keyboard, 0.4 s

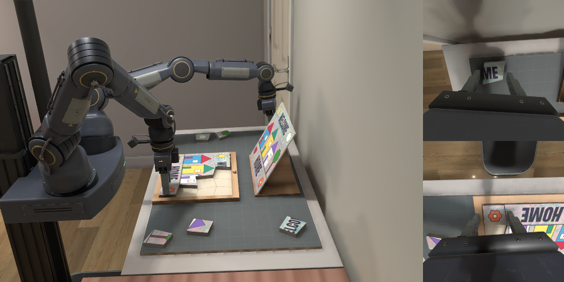R -175 646 1188, 0 100 0, -5 0 100, 62. L 206 649 1629, 15 99 -2, -16 0 -99, 60. Base. Camera 697, -2 39 92, 100 6 0

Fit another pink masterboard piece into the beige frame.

R> a1 r14 s55 e27 z6
